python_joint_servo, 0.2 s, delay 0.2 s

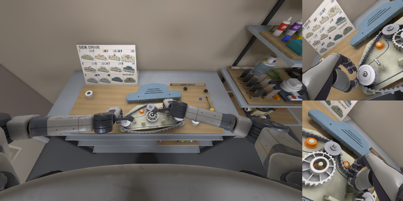R joints 43 38 -77 113 15 -74 71, 481 -97 54, 0 0 -100, 99 10 0, 7, tips 15 35 124, 24 58 125, 5 55 124, -11 43 56, -22 41 51. L joints 54 55 -95 131 13 -80 95, 410 183 80, 0 0 -100, -99 -11 -1, 21, tips 15 -29 124, 23 -65 125, 6 -65 125, -10 -40 66, -22 -39 60. Torso joints 755. Base. Head 0 54. Camera 123 0 676, 58 0 -81, 0 -100 0
right.servo_j([0.747, 0.666, -1.343, 1.977, 0.264, -1.292, 1.243])
right.gripper.move(0.007)
right.move_thumb(0.015, 0.035, 0.124)
right.move_index(0.024, 0.058, 0.125)
right.move_middle(0.005, 0.055, 0.124)
right.move_ring(-0.011, 0.043, 0.056)
right.move_little(-0.022, 0.041, 0.051)
left.servo_j([0.946, 0.955, -1.664, 2.286, 0.228, -1.393, 1.654])
left.gripper.move(0.021)
left.move_thumb(0.015, -0.029, 0.124)
left.move_index(0.023, -0.065, 0.125)
left.move_middle(0.006, -0.065, 0.125)
left.move_ring(-0.010, -0.040, 0.066)
left.move_little(-0.022, -0.039, 0.060)
torso.move(0.755)
base.move(0.000, 0.000, 0.000)
head.move(-0.001, 0.951)

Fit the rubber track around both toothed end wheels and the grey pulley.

right.gripper.move(0.027)
right.move_thumb(0.015, 0.026, 0.124)
right.move_index(0.024, 0.068, 0.125)
right.move_middle(0.006, 0.067, 0.125)
right.move_ring(-0.010, 0.040, 0.062)
right.move_little(-0.022, 0.039, 0.057)
left.move_thumb(0.015, -0.028, 0.125)
left.move_middle(0.006, -0.065, 0.126)
left.move_little(-0.021, -0.039, 0.060)
head.move(-0.003, 0.950)
